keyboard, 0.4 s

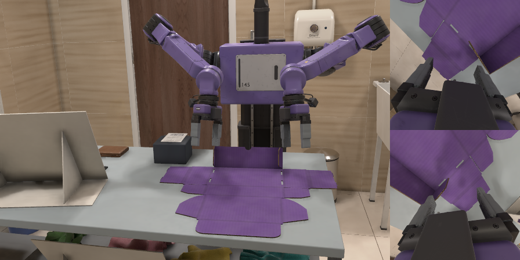R 20 389 1262, -10 96 -25, -66 -25 -71, 94. L 303 389 1208, 1 96 -26, -36 25 90, 94. Base. Camera 493, -1 26 96, 100 4 0

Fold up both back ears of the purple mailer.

R> a10 f1 s44 i3 e15 l5 L> a7 f2 s44 i5 q16 j3
